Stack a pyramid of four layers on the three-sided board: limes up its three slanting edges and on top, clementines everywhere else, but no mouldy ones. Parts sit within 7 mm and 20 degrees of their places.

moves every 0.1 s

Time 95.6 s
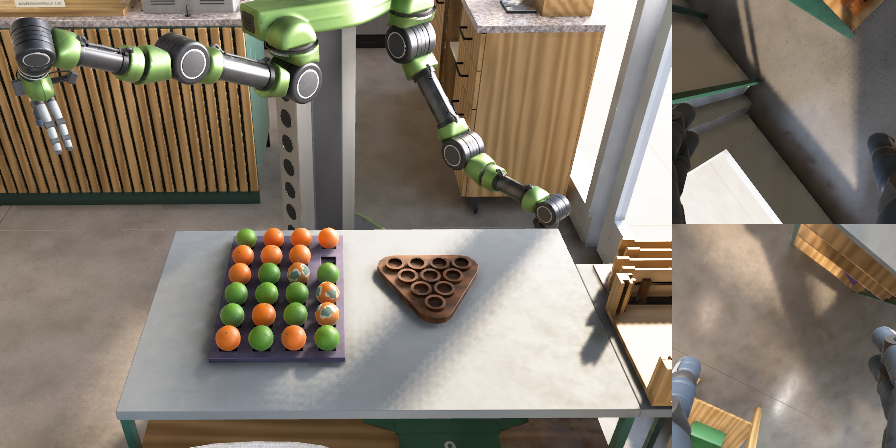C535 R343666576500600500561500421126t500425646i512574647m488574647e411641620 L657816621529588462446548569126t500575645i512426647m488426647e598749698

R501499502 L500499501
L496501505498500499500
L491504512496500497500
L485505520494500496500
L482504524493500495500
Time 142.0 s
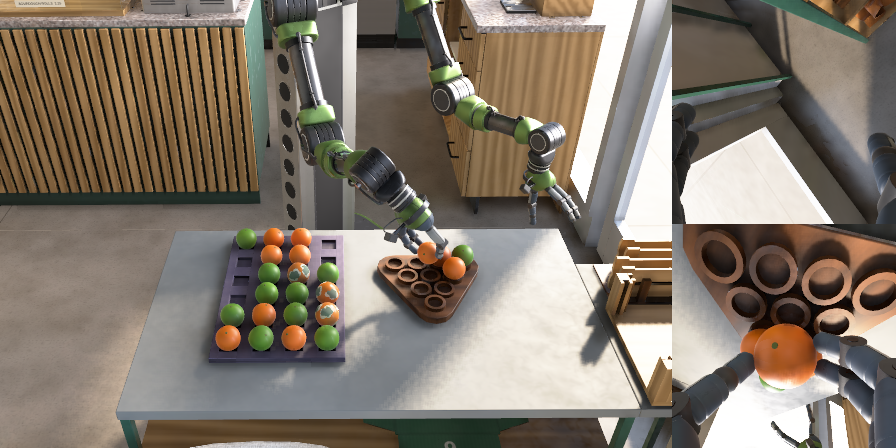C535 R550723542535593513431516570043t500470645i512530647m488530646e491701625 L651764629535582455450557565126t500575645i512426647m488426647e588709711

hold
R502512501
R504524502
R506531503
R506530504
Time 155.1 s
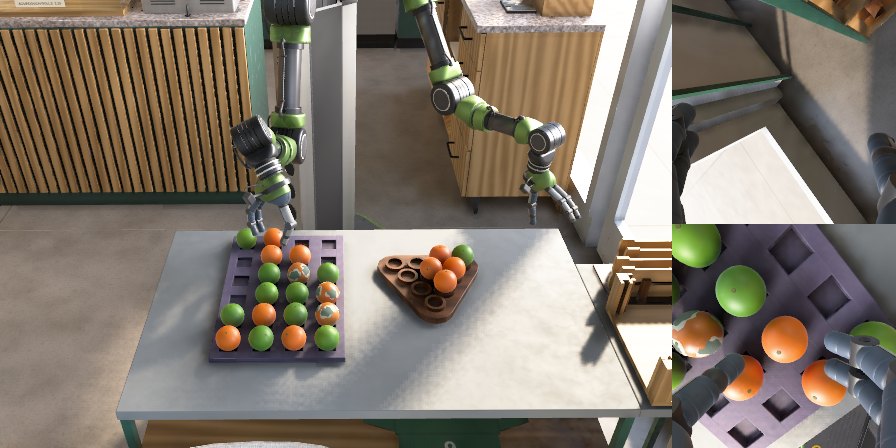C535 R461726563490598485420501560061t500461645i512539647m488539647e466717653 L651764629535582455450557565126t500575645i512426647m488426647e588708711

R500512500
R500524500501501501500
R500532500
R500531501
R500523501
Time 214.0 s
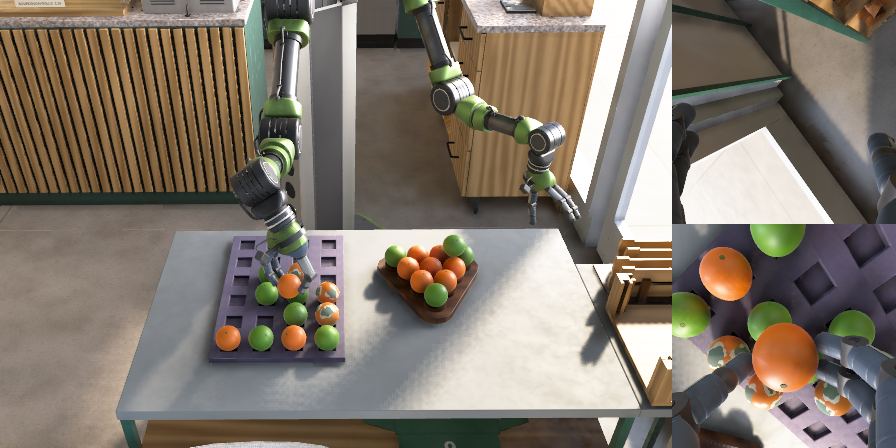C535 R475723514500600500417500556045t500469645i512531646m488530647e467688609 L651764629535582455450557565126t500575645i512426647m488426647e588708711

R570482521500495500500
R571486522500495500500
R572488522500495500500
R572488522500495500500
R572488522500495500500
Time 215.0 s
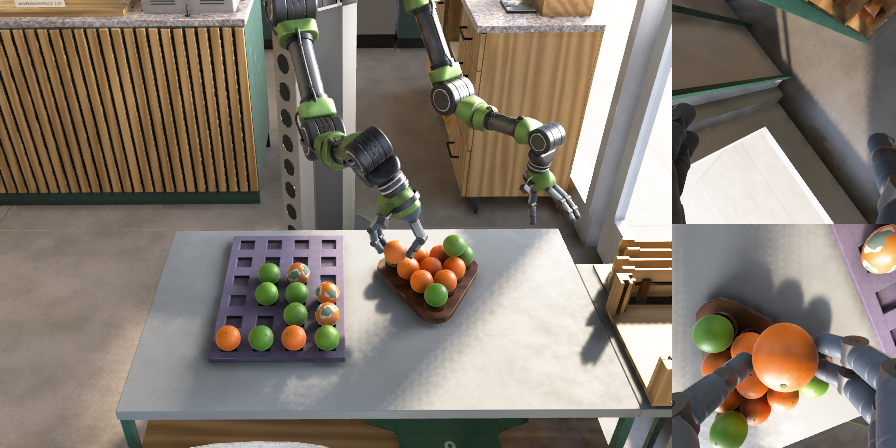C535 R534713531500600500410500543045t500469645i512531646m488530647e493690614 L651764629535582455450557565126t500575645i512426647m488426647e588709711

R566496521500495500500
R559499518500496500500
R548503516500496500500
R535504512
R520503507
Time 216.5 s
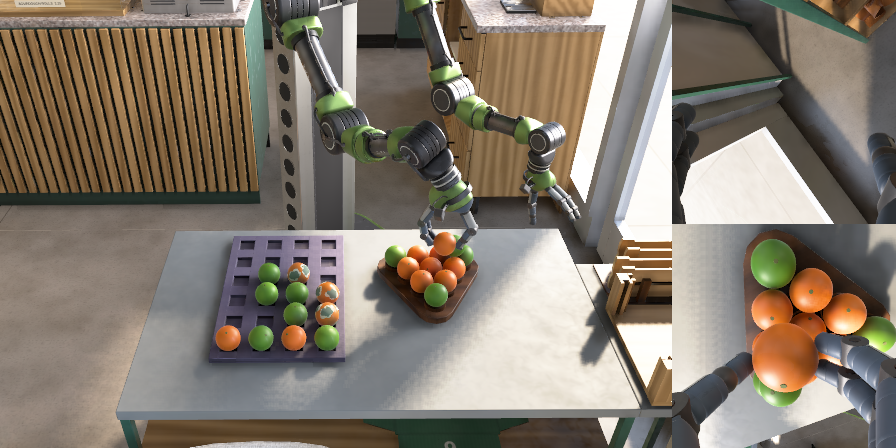C535 R559714538500600500407500537045t500469645i512531646m488530647e505687616 L652764629535582455450557565126t500575645i512426647m488426647e588709711

R502524506
R503531507
R503529507499500499500
R503522506
R502514504
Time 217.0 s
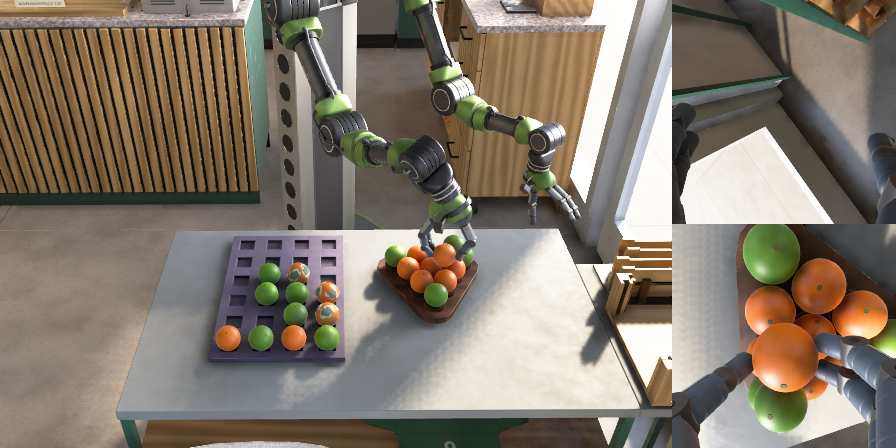C535 R560724540500600500407500537045t500469645i512531646m488530647e504691620 L652764629535582455450557565126t500575645i512426647m488426647e588709711

R501507503
hold
hold
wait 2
R499498501t500503500i500497500m500497500
R499496501t500499500i500499500m500499500
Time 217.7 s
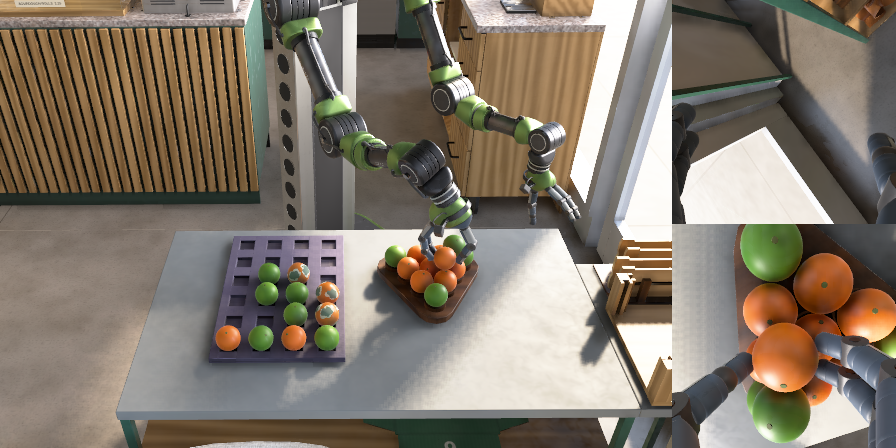C535 R561726540500600499407501537045t500469645i512531646m488530647e504692621 L652764629535582455450557565126t500575645i512426647m488426647e588709711

R498492500t500498500i500502500m500502500
R495486499500501500500t500497500i500503500m500503500
R490477497499502501500t500497500i500504500m500504500
R482469495497504502500t500494500i500506500m500507500
R468467489496505503500
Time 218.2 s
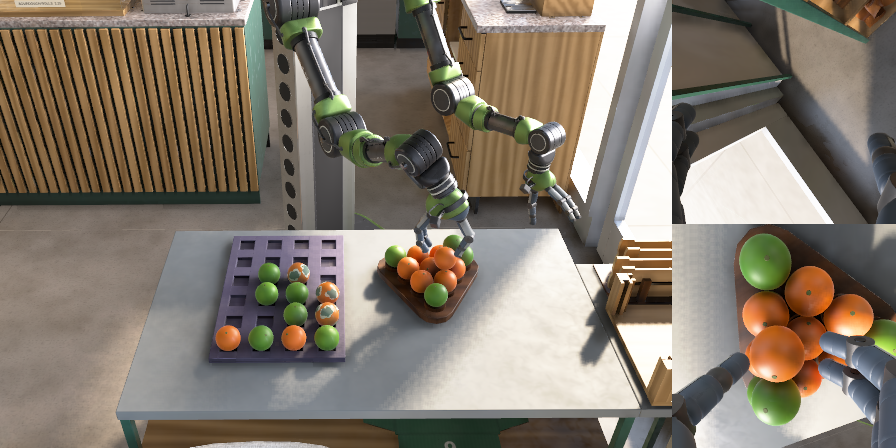C535 R557718539499600498408500540056t500463645i512536647m488536647e503691620 L652764629535582455450557565126t500575645i512426647m488426647e588709711

R453470484496505503500t500496500
R441479479496505503500
R434488476496505503500
R431496474495505503500
R431501474495506503500
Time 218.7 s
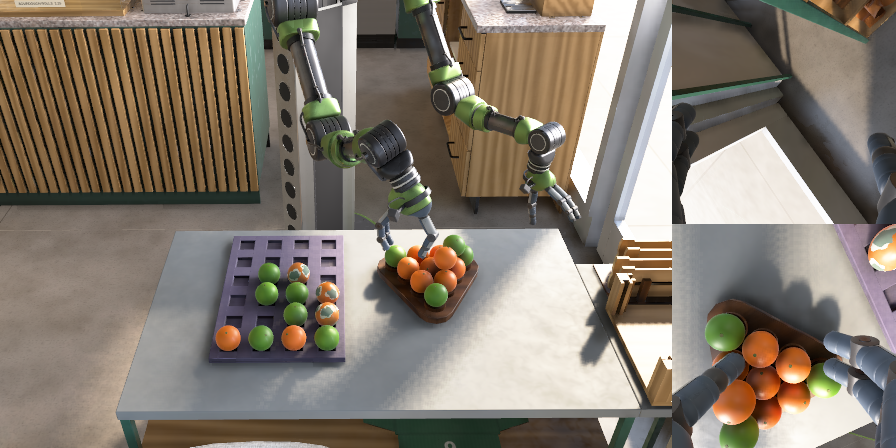C535 R533712530495600492411499546061t500461645i512538647m488538647e495692617 L651764629535582455450557565126t500575645i512426647m488426647e588709711

R431504474495506503500
R431506474495506503500
R431508474496505503500
R431509474496505503500
R431509474495505504500
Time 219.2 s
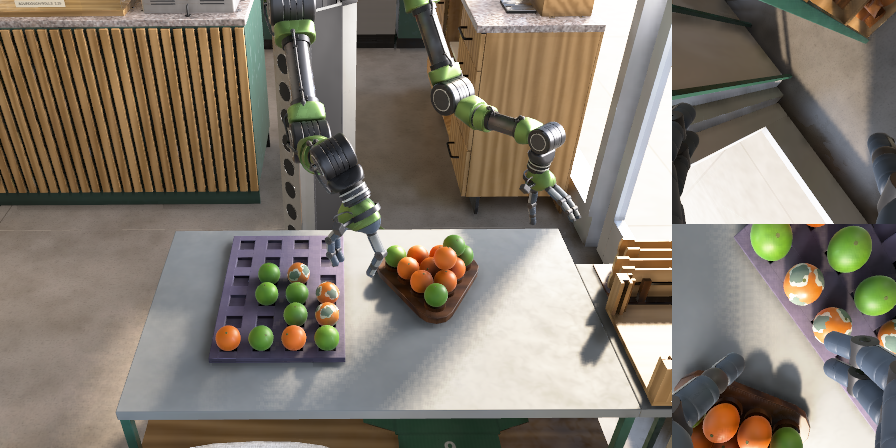C535 R506715519491599487415499553061t500461645i512538647m488538647e483693614 L651764629535582455450557565126t500575645i512426647m488426647e588709711

R431509475495506504500
R431508475495506503500
R431508475495506503500
R431508474495505503500
R431509474495505503500
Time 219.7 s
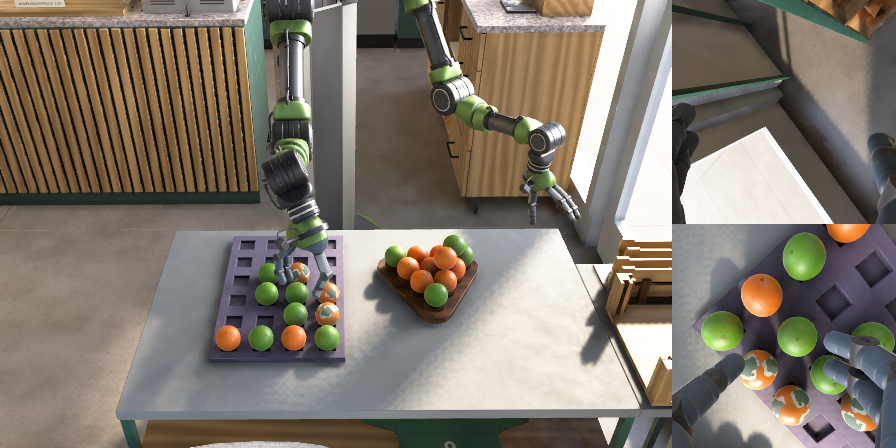C535 R478719508485597481419499559061t500461645i512538647m488538647e473692612 L651764629535582455450557565126t500575645i512426647m488426647e588708711

R431510474495505503500
R432510475495505504500
R435510477495505504500
R441511479495505503500
R450511482495505503500
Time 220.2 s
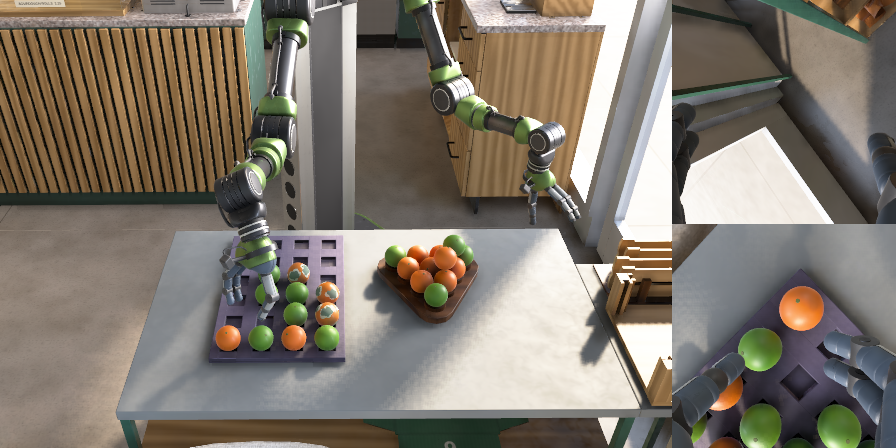C535 R452724498480595477424499565061t500461645i512538647m488538647e462686607 L651764629535582455450557565126t500575645i512426647m488426647e588708711

R460510486496504502500
R474507492497503502500
hold
hold
hold
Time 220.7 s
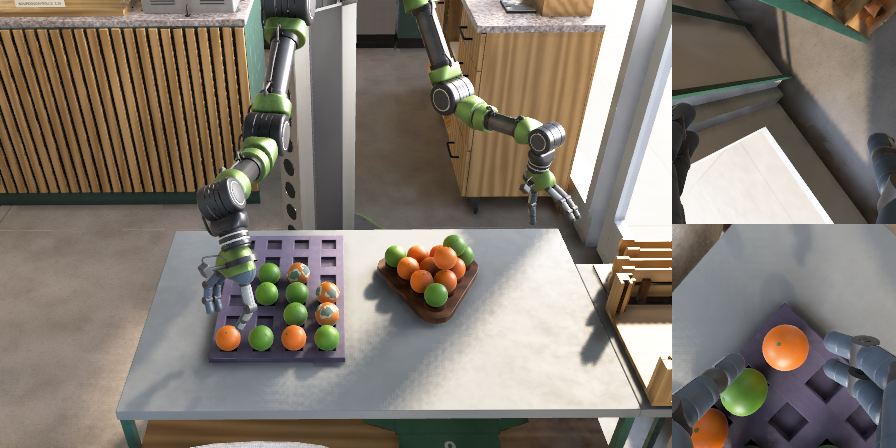C535 R444726495477594475426500567061t500461645i512538647m488538647e458683606 L651764629535582455450557565126t500575645i512426647m488426647e588708711

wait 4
R501498501
hold
hold
R500511501
R501523501
R501531501
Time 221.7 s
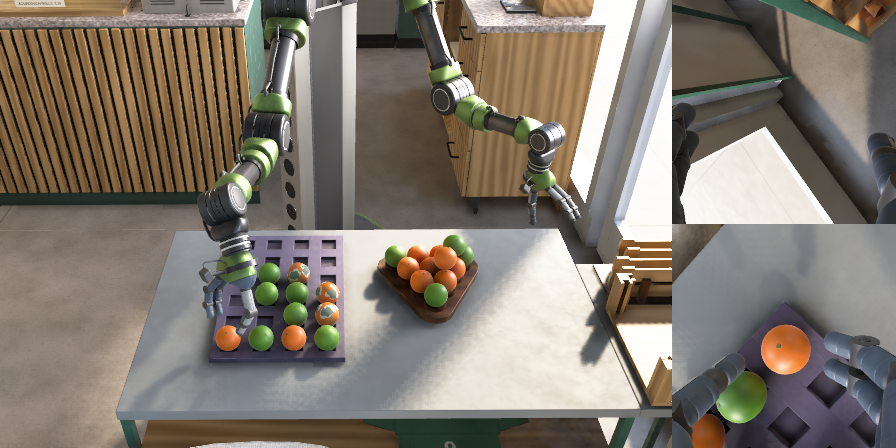C535 R444731495477594475426500567061t500461645i512538647m488538647e458683606 L651764629535582455450557565126t500575645i512426647m488426647e588708711

R501530501
R500523502
R500515502
hold
hold
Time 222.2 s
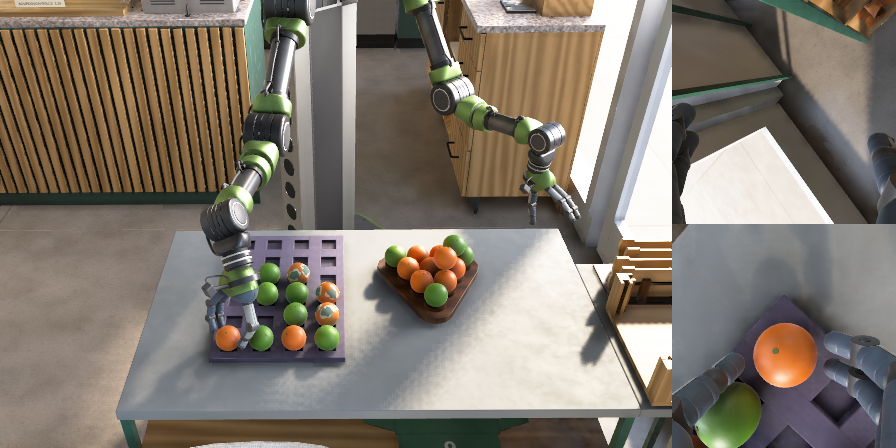C535 R444739495477594475426500567061t500461645i512538647m488538647e458684606 L651764629535582455450557565126t500575645i512426647m488426647e588708711

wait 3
Rt500505500i500495500m500495500
hold
Rt500505500i500495500m500495500
Rt500505500i500495500m500495500
Rt500505500i500495500m500495500
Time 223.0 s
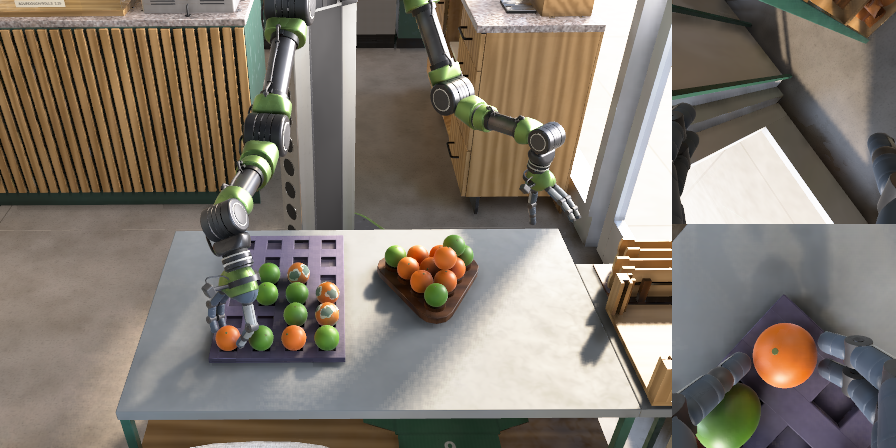C535 R444739495477594475426500567051t500465645i512534647m488534647e458684606 L651764629535582455450557565126t500575645i512426647m488426647e588708711

Rt500505500i500495500m500495500
Rt500502500i500495500m500494500
Rt500502500i500498500m500498500
Rt500506499i500496499m500496499
Rt500508498m500496498
R502494502500499500500t500509498i500495499m500494498
R504484504500497500500t500508498
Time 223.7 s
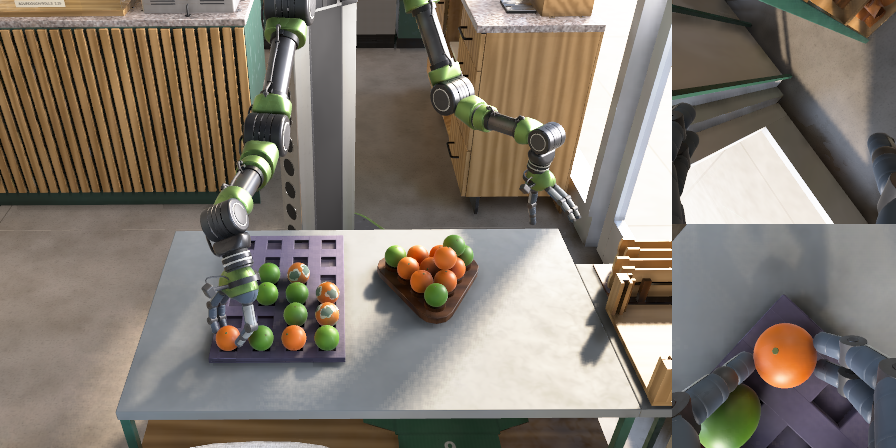C535 R444739495477594475426500567043t500470645i512530647m488530646e458684606 L651764629535582455450557565126t500575645i512426647m488426647e588708711

R510473507499492499500t500507499i500494499
R517464512498486498500
R528461518497482498500
R539462525497479498500
R548466530497478498500
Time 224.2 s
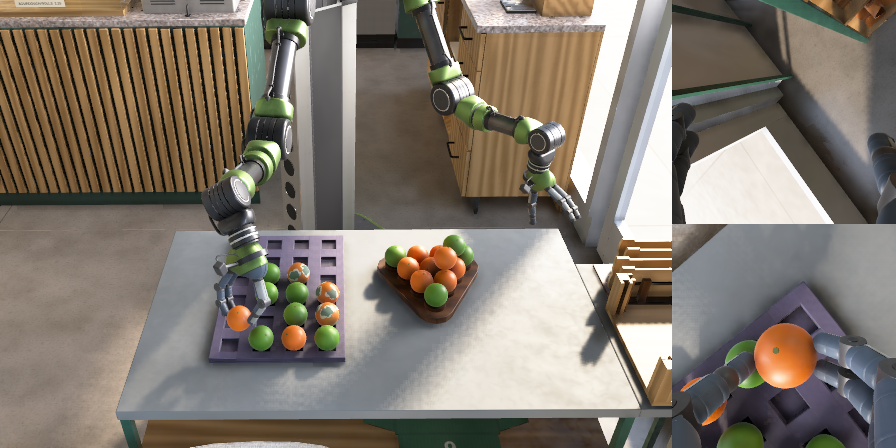C535 R452727499484594469415503553043t500470645i512530647m488530646e460689610 L651764629535582455450557565126t500575645i512426647m488426647e588708711

R554472534497478497500
R558478536498478497500
R560483537498477497500
R561486537498477497500
R561489537497477497500
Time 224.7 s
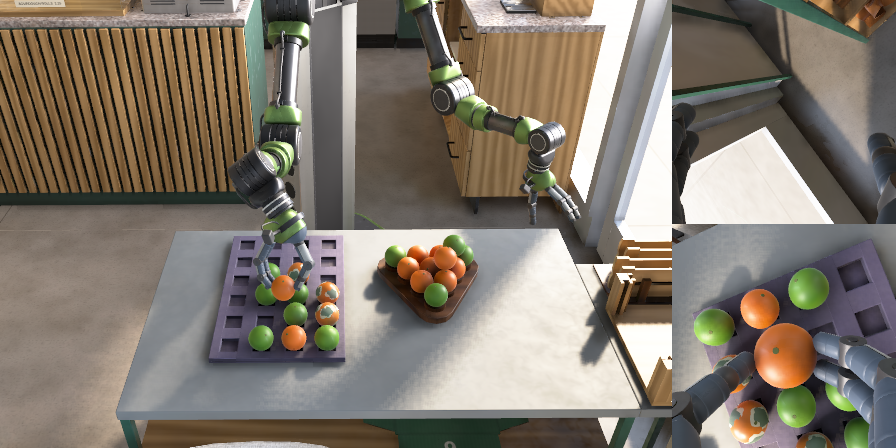C535 R475718512497593462403507525043t500470645i512530647m488530646e466698618 L651764629535582455450557565126t500575645i512426647m488426647e588708711

R562490537497477497500
R561491537497478497500
R561491537498478497500
R561491537498478497500
R561490537497477497500
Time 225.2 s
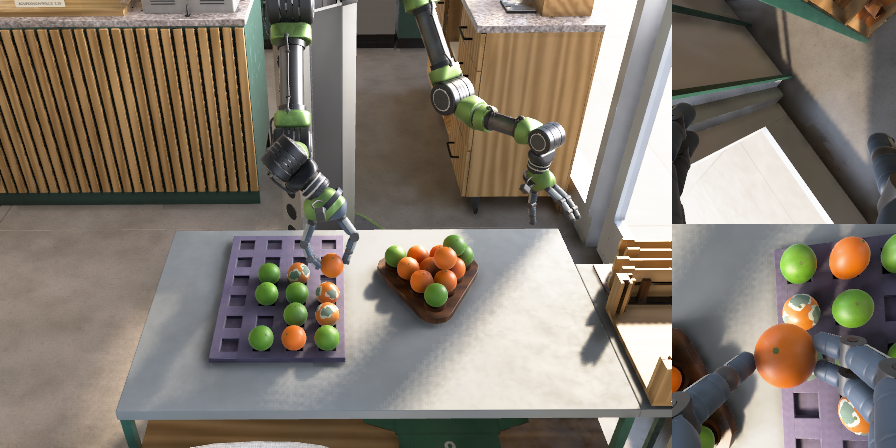C535 R499714526513591460401511494043t500470645i512530647m488530646e472703625 L651764629535582455450557565126t500575645i512426647m488426647e588708711

R561491537497477497500
R560491537497477497500
R561492537497478497500
R561493537498477497500
R561494536498477497500
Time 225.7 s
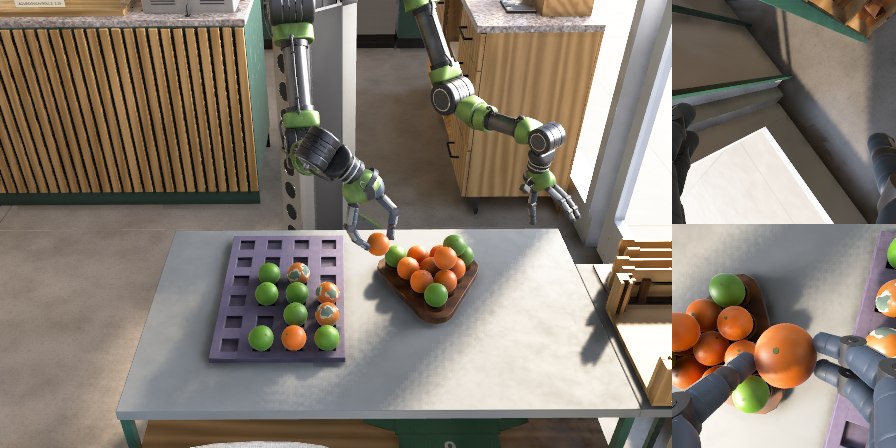C535 R524712540528588463408514464043t500470645i512530647m488530646e479706629 L651764629535582455450557565126t500575645i512426647m488426647e588708711

R559495535497477497500
R556498533497478497500
R549501530497479497500
R541504525498482498500
R529505519499486498500
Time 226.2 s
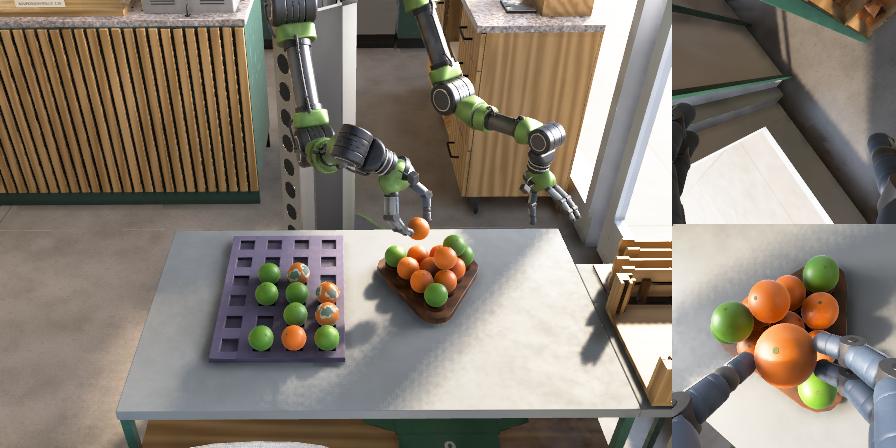C535 R546711552541586469423515438043t500470645i512530647m488530646e486706631 L651764629535582455450557565126t500575645i512426647m488426647e588708711

hold
hold
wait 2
R500499501
hold
hold
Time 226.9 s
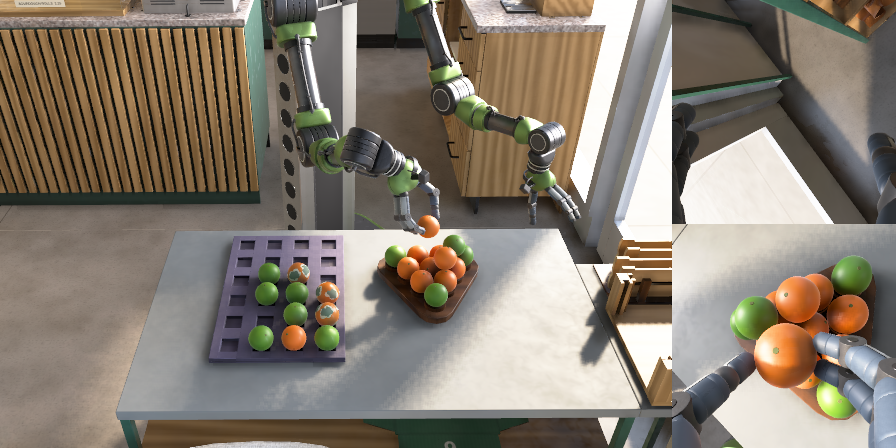C535 R550713554544585472428515433043t500470645i512530647m488530646e488706631 L651764629535582455450557565126t500575645i512426647m488426647e588708711

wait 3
R502512499
R504524497499500500500
R505532497
R505530497
R504523499
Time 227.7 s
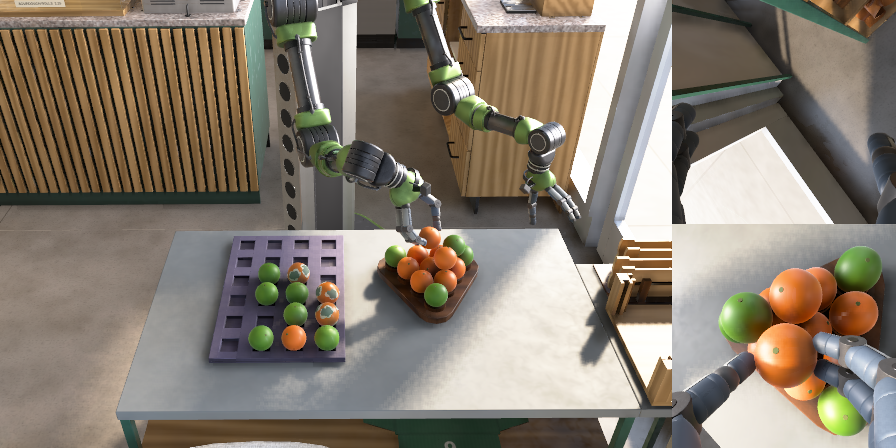C535 R552721553544585472428515432043t500470645i512530647m488530646e488707633 L651764629535582455450557565126t500575645i512426647m488426647e588708711

R503515500
hold
hold
hold
hold
R499498501t500505499i500495499m500496500
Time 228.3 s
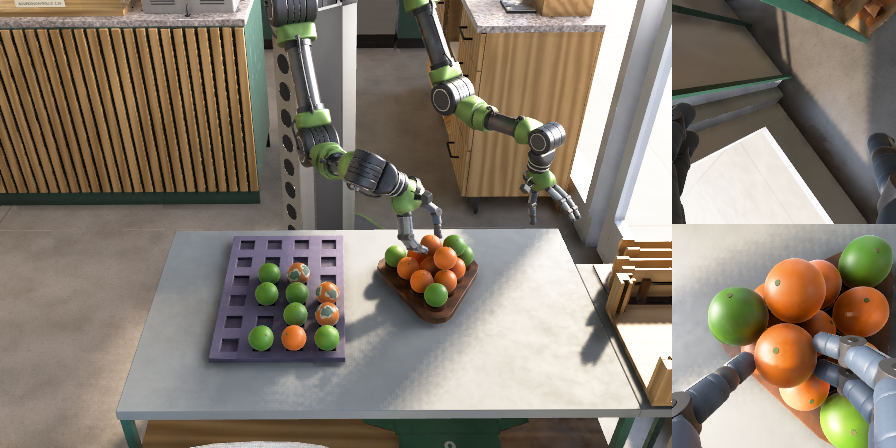C535 R552725553544585472428515432043t500470645i512530647m488530646e487708634 L651764629535582455450557565126t500575645i512426647m488426647e588708711

R499497501t500502500i500498500m500499500
R497493500500501500500t500499500i500501500m500501500
R494488499500503501500t500498500i500502500m500502500
R488479496501509501500t500497500i500504500m500503500
R482472493502516502500t500495500i500505500m500504500
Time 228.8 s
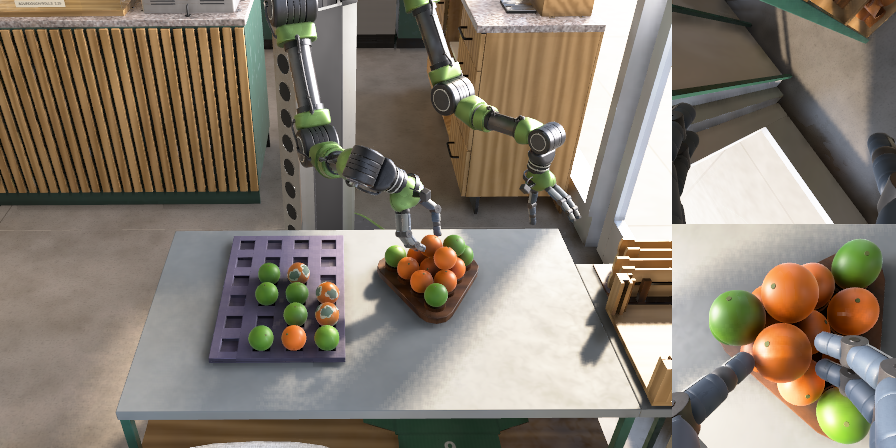C535 R551722552543586471426515435047t500468646i512532647m488532647e487707634 L651764629535582455450557565126t500575645i512426647m488426647e588708711

R471470485503522503500t500493500i500506500m500506500
R461472477503525503500t500494500
R453479468503526503500
R450487463503526503500
R448495460503526503500
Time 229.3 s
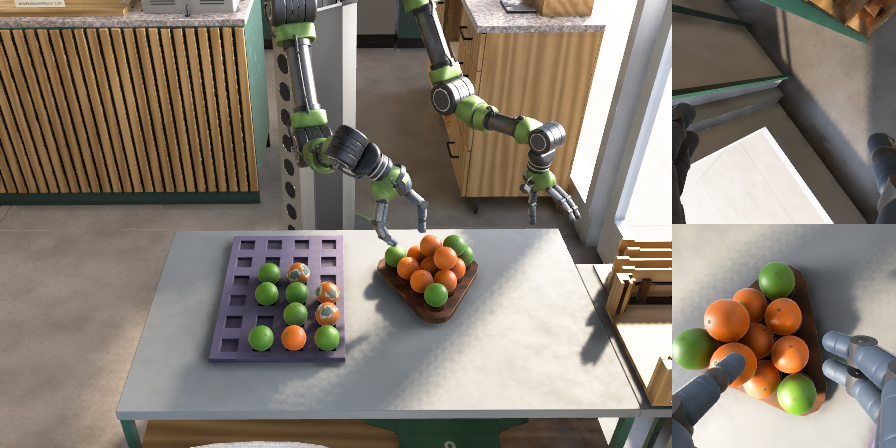C535 R536713542528588463408514462059t500461646i512538647m488537647e484706630 L651764629535582455450557565126t500575645i512426647m488426647e588708711

R447500458503526503500
R447504458503526504500
R448507457503526504500
R449509457503526504500
R449510457503526503500
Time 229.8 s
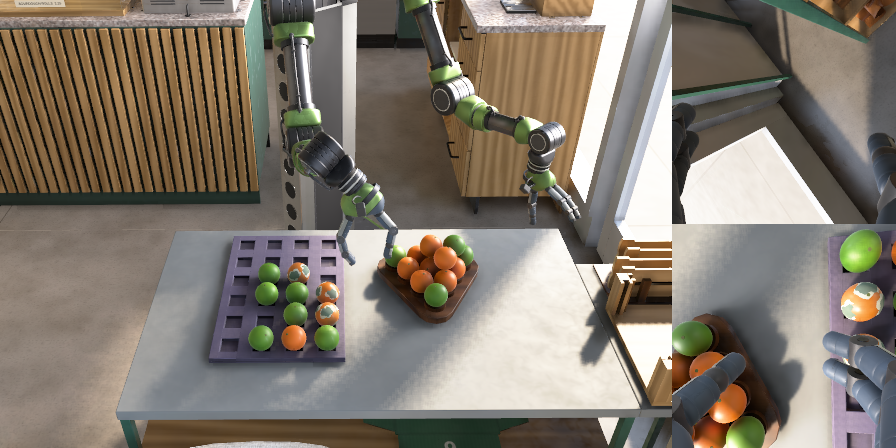C535 R515715525510591461401510498060t500461646i512538647m488538647e479702624 L651764629535582455450557565126t500575645i512426647m488426647e588708711

R449510457503526503500
R449511457503526504500
R449511457502526504500
R449512457502526504500
R452512460502525504500
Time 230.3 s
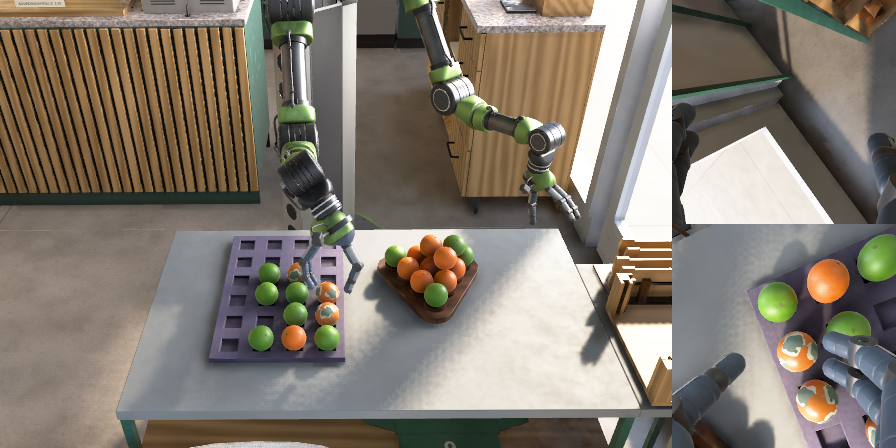C535 R496719509495593464405506529060t500461646i512538647m488538647e475695615 L651764629535582455450557565126t500575645i512426647m488426647e588708711

R456511463503525504500
R463511469502522503500
R470509476502519503500
R480506485
R490502493500507501500
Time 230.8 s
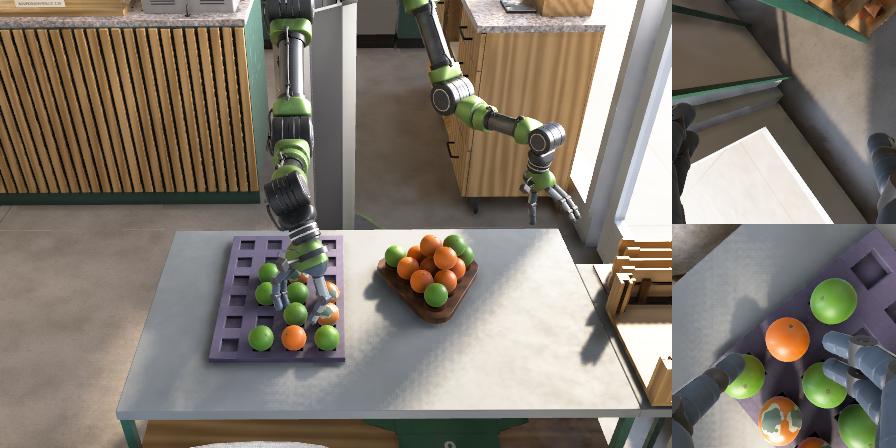C535 R480724496481594472418500557060t500461646i512538647m488538647e473686607 L651764629535582455450557565126t500575645i512426647m488426647e588708711

hold
hold
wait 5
R501498501
hold
hold
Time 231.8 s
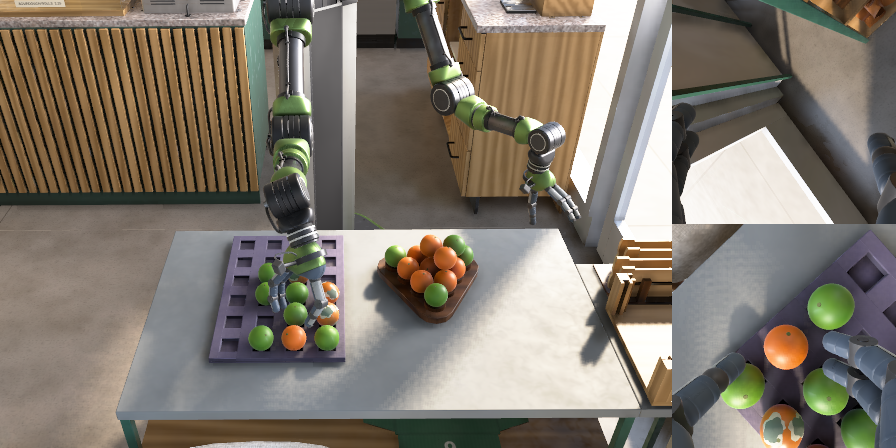C535 R478725495479594473420500561060t500461646i512538647m488538647e473685606 L651764629535582455450557565126t500575645i512426647m488426647e588708711

hold
R500512502
R500525502
R500533503
R500532502
R500524502
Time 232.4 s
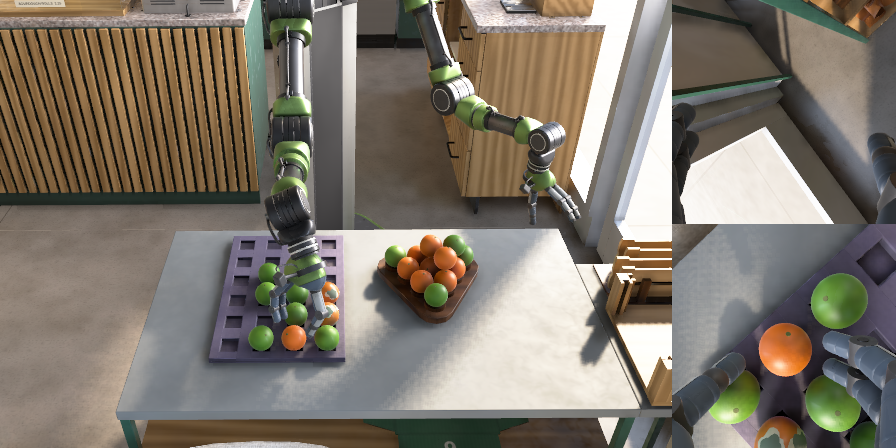C535 R478733495479594473420500561060t500461646i512538647m488538647e473686607 L651764629535582455450557565126t500575645i512426647m488426647e588708711

R500516502500499500500
R500508502
hold
hold
hold
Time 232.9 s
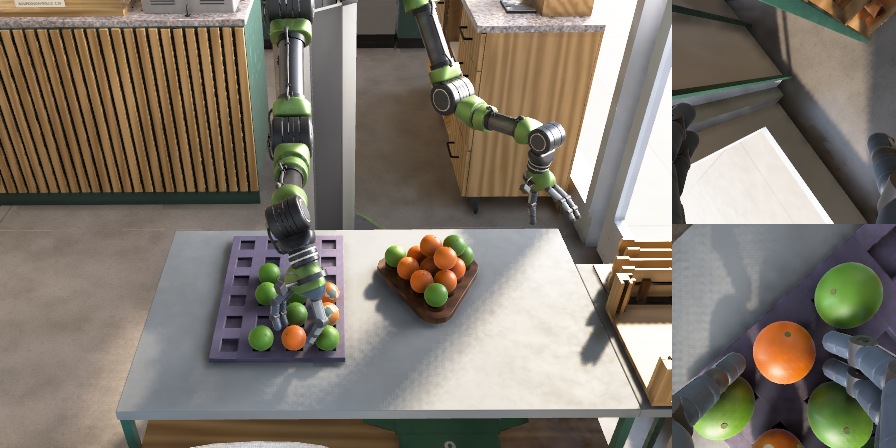C535 R478738495479594473420500560060t500461646i512538647m488538647e473687608 L651764629535582455450557565126t500575645i512426647m488426647e588708711

hold
Rt500505500i500495500m500495500
hold
Rt500505500i500495500m500495500
Rt500505500i500495500m500495500
Rt500505500i500495500m500495500
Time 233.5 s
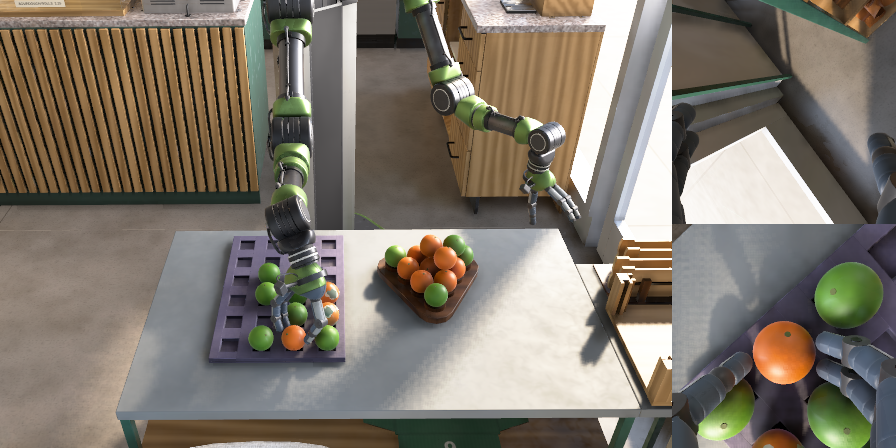C535 R478738495479594473420500560049t500466646i512533647m488533647e473687608 L651764629535582455450557565126t500575645i512426647m488426647e588708711

Rt500505500i500495500m500495500
Rt500505500i500494500m500495500
Rt500500499i500494500m500495500
Rt500503499i500498499m500498499
Rt500507499i500496499m500496499
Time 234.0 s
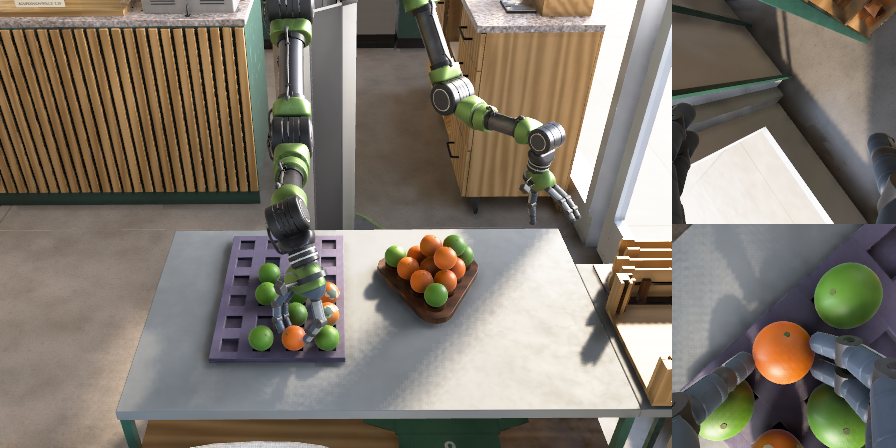C535 R478738495479594473420500560042t500469645i512528647m488528647e473687608 L651764629535582455450557565126t500575645i512426647m488426647e588708711

Rt500509498
Ri500495499m500496499
R502493502m500495499
R504484504500500498500i500494499m500494499
R509472508500500496500t500506499
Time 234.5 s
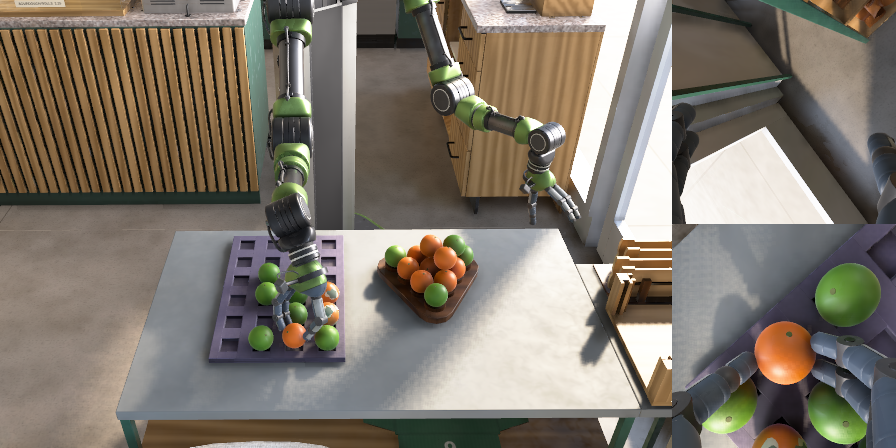C535 R479736495480594473420500560040t500471645i512528647m488528647e473687608 L651764629535582455450557565126t500575645i512426647m488426647e588708711

R516463514500501493500
R527458520501501491500
R538457528501501490500
R547461534501501489500
R553467539501501489500
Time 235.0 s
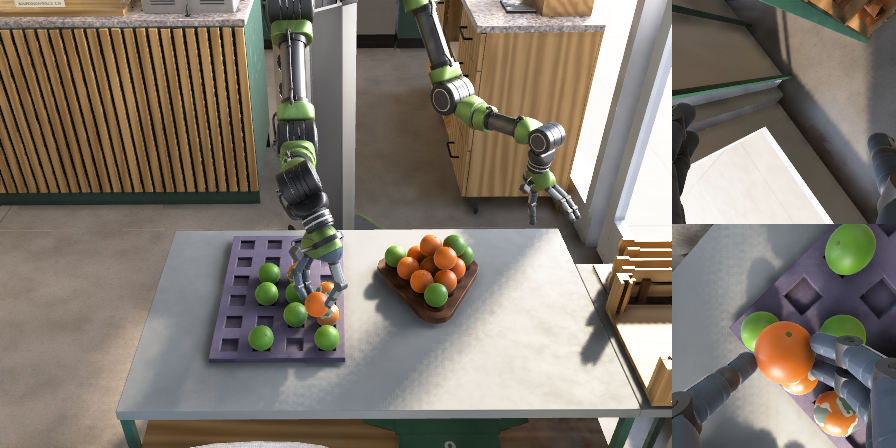C535 R490722503490596473421509561040t500471645i512528647m488528647e476692612 L651764629535582455450557565126t500575645i512426647m488426647e588708711

R556473541501500489500
R558477542502500489500
R559481543502500489500
R560483543502501488500
R560486543501501488500
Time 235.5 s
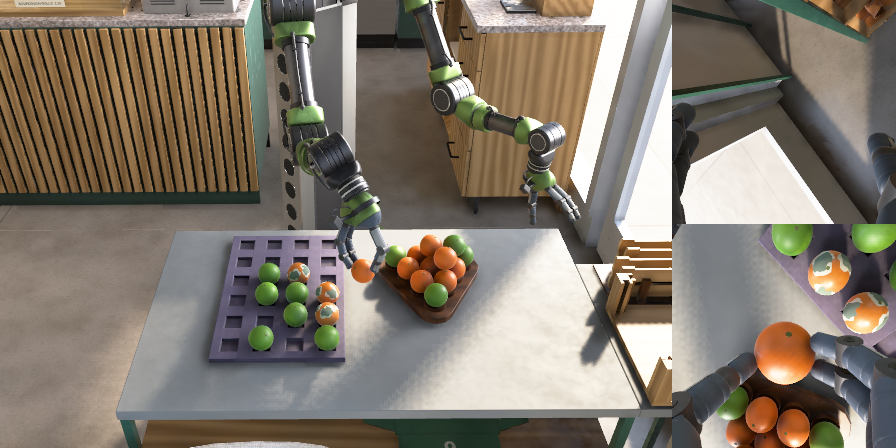C535 R513713519505597475424520562040t500471645i512528647m488528647e482699621 L651764629535582455450557565126t500575645i512426647m488426647e588708711

R560487543501501488500
R558491543501500489500
R555494541501500489500
R548498536501500489500
R540502530501500491500
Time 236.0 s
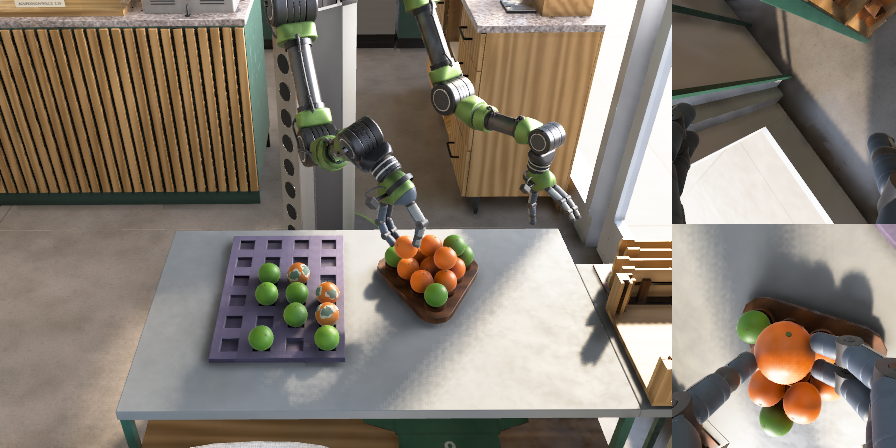C535 R538710536521595476429532563040t500471645i512528647m488528647e488705630 L652764629535582455450557565126t500575645i512426647m488426647e588708711

R529503522501500493500
R517502513
hold
hold
hold
R500499501
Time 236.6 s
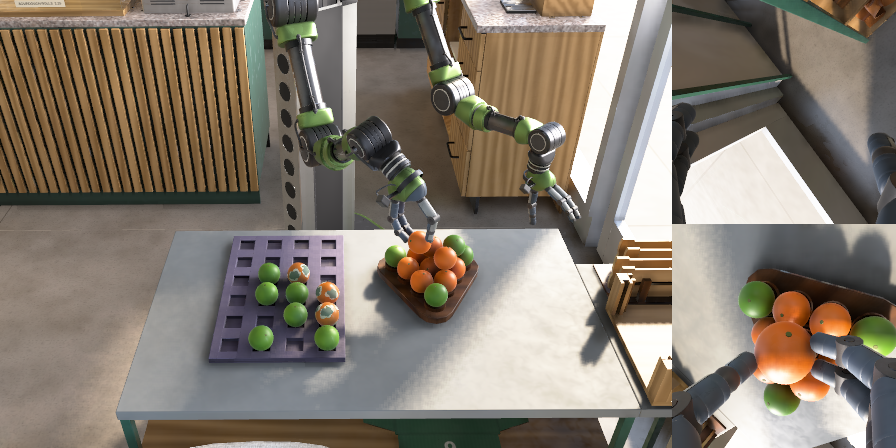C535 R544711540525594477430534563040t500471645i512528647m488528647e490707634 L651764629535582455450557565126t500575645i512426647m488426647e588708711

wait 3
R499499501
hold
hold
R501512502
R503525504
R505532505
R505530505
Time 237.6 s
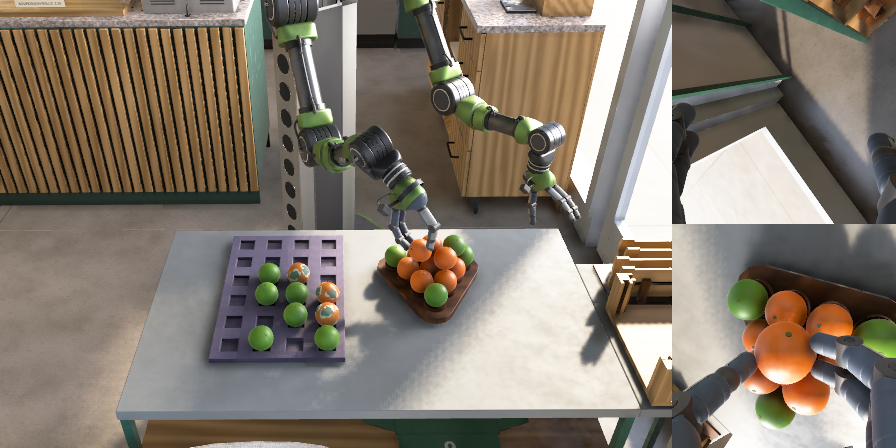C535 R545718540525594477430534563040t500471645i512528647m488528647e489709636 L651764629535582455450557565126t500575645i512426647m488426647e588708711

R504523504
R502515503500500499500
hold
hold
hold
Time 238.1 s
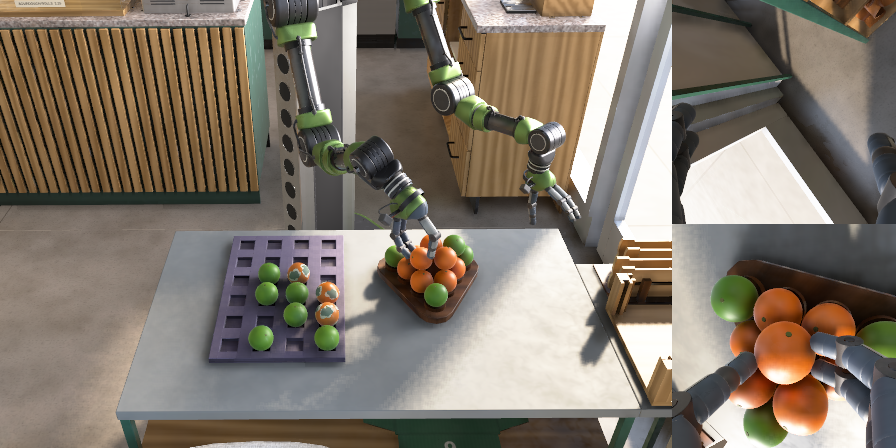C535 R546723541526594477430535563040t500471645i512528647m488528647e488710639 L651764629535582455450557565126t500575645i512426647m488426647e588708711

R500499501
hold
hold
R500498501t500503499i500497499m500497499
R499497501t500499500i500499500m500499500
R496493502t500498500i500502500m500502500
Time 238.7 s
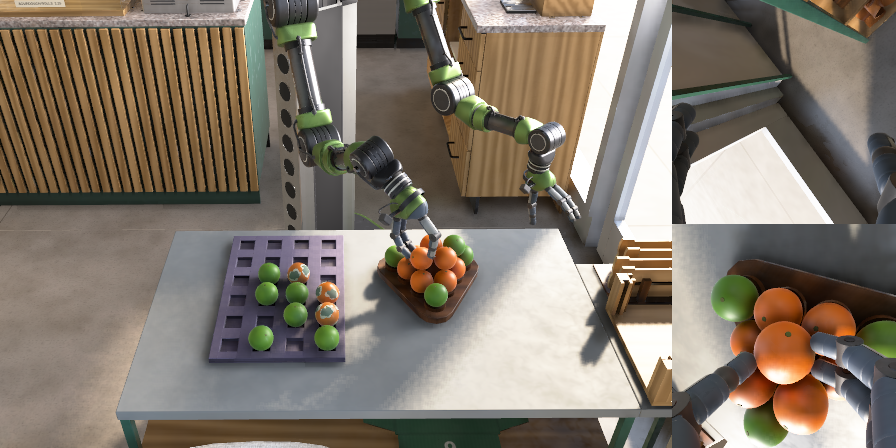C535 R546723541526594477430535563041t500470645i512528647m488528647e488710639 L652764629535582455450557565126t500575645i512426647m488426647e588708711

R492489501501500501500t500497500i500503500m500503500
R484484499502500503500t500496500i500505500m500505500
R474482495504499504500t500495500i500507500m500507500
R461485488505498506500t500496500m500505500
R450489482505498506500i500503500
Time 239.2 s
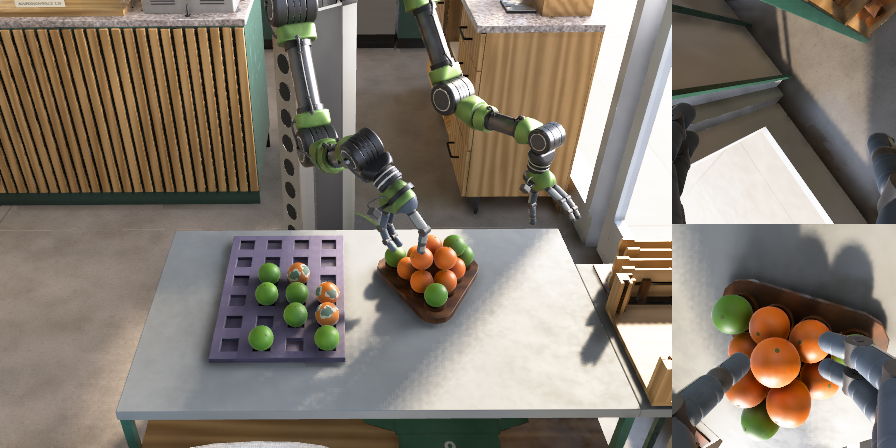C535 R537718539522596481428529563053t500465645i512535647m488535647e487708635 L652764629535582455450557565126t500575645i512426647m488426647e588708711

R443495476505498506500
R439500473505498506500
R438504471505498507500
R439506470505498507500
R439508470505498507500
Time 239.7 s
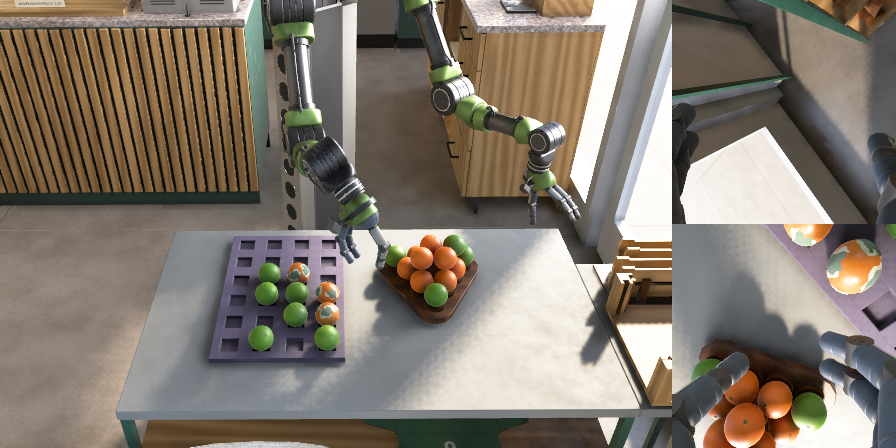C535 R513719528514598488424518563054t500464645i512535647m488535647e480703625 L651764629535582455450557565126t500575645i512426647m488426647e588708711

R439509470505498507500
R439510470505498507500
R440510471505498507500
R443511473505498507500
R447511475505498506500
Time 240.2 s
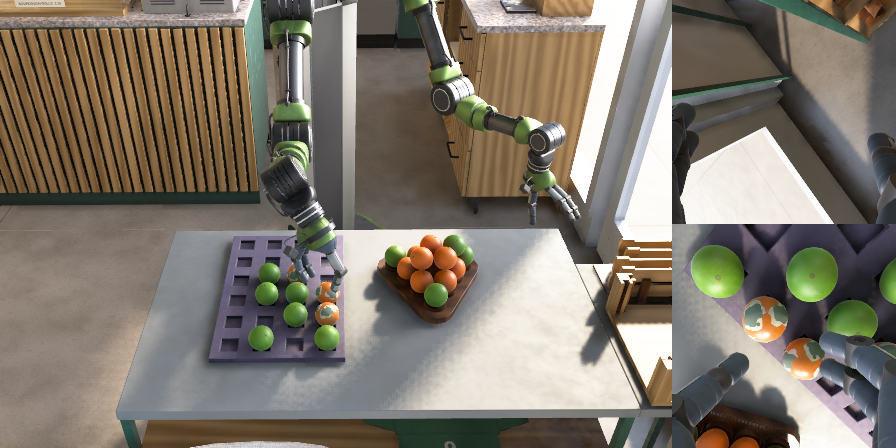C535 R491723517506600496422507562054t500464645i512535647m488535647e472694614 L651764629535582455450557565126t500575645i512426647m488426647e588708711

R455510479504498506500
R464509484503499505500
R477506491
hold
hold
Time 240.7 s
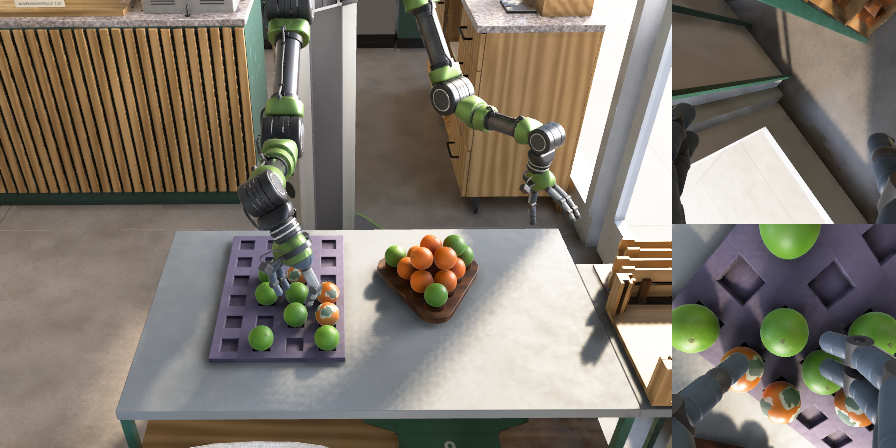C535 R477727511500600500421500561054t500464645i512535647m488535647e467686607 L651764629535582455450557565126t500575645i512426647m488426647e588708711

hold
hold
R500512500t500496501i500503500m500504500
R500524500
R500532500500499500500t500497500m500503500
R500531501
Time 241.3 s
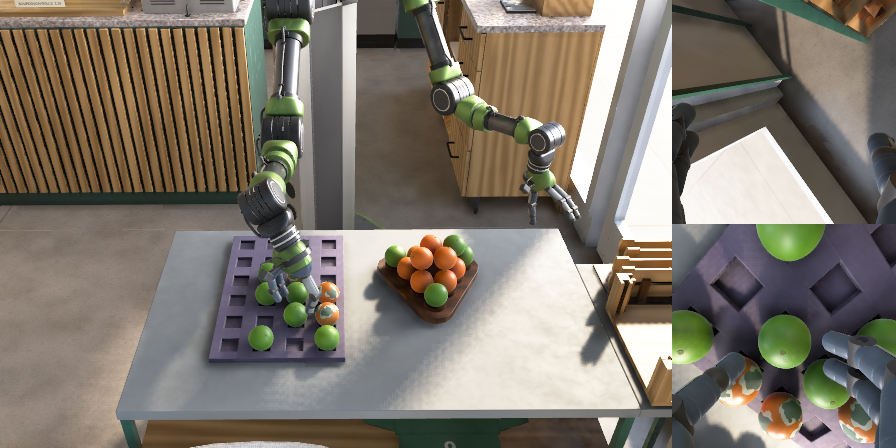C535 R477733511500600500420500561060t500461646i512538647m488538647e467686607 L651764629535582455450557565126t500575645i512426647m488426647e588708711

R500524501
R500516502
R500508502
hold
hold
